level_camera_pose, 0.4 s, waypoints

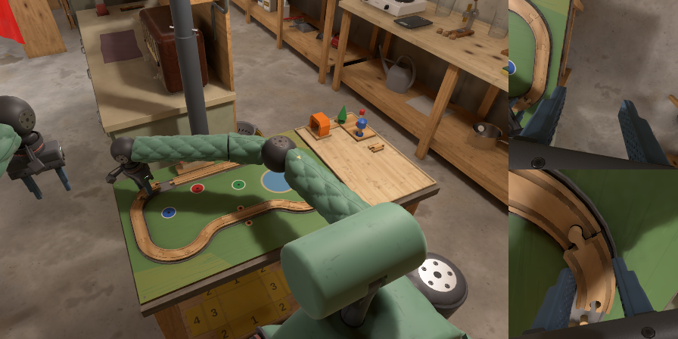R -420 919 891, 6 99 12, -81 -2 59, 39. L -502 601 586, 0 100 0, -91 0 -42, 54. Base. Camera 965, -1 68 73, 100 2 0
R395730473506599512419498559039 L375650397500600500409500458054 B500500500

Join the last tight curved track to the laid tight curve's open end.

R395731473506599511419498559025
